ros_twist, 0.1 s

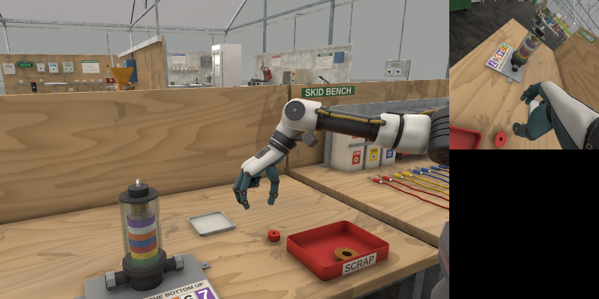R 448 -442 102, 0 0 -100, 79 61 0, 49, tips 15 15 124, 24 79 125, 6 78 125, -10 40 66, -21 39 59. Base. Camera 227 232 413, 41 -88 -24, -91 -41 -1

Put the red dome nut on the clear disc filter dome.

twist: {linear: {x: -0.077, y: -0.117, z: -0.172}, angular: {x: -0.02, y: 0.02, z: 0.25}}
gripper: {position: 0.049}
thumb: {thumb_x: 0.000, thumb_y: 0.000, thumb_z: 0.000}
index: {index_x: 0.000, index_y: 0.000, index_z: 0.000}
middle: {middle_x: 0.000, middle_y: 0.000, middle_z: 0.000}
ring: {ring_x: 0.000, ring_y: 0.000, ring_z: 0.000}
little: {little_x: 0.000, little_y: 0.000, little_z: 0.000}
cmd_vel: {linear: {x: 0.000, y: 0.000}, angular: {z: 0.00}}
